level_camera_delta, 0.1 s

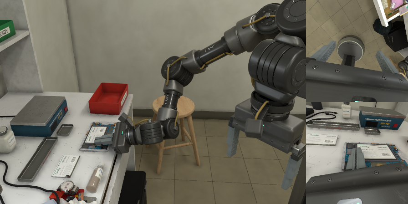R -206 634 851, -95 28 16, 7 -31 95, 1. L 202 381 430, 0 100 0, -65 0 76, 110. Camera 656, 0 49 87, 100 1 0

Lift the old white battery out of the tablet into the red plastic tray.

R500500497517500499499 L500500500
